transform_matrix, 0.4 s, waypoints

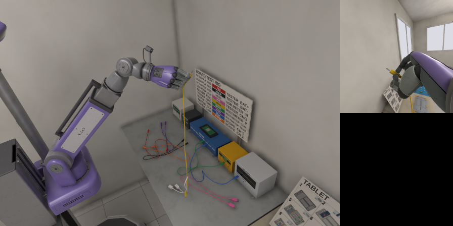R 560 -318 750, 79 -26 -55, -4 -92 38, 0, tips 19 38 105, 19 57 104, 7 33 70, -8 28 65, -17 31 57. Base. Camera 169 -889 1098, 37 73 -57, 84 -52 -12
matrix: 0.610 -0.040 0.791 0.560 0.279 -0.924 -0.262 -0.318 0.742 0.380 -0.553 0.750; gripper: 0.000; thumb: 0.019 0.038 0.105; index: 0.019 0.057 0.104; middle: 0.007 0.033 0.070; ring: -0.008 0.028 0.065; little: -0.017 0.031 0.057
base: 0.000 0.000 0.000

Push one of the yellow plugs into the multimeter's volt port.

matrix: 0.610 -0.040 0.791 0.560 0.279 -0.924 -0.262 -0.318 0.741 0.380 -0.553 0.750; thumb: 0.021 0.059 0.086; index: 0.023 0.040 0.093; middle: 0.007 0.032 0.070; ring: -0.008 0.029 0.064; little: -0.016 0.031 0.057
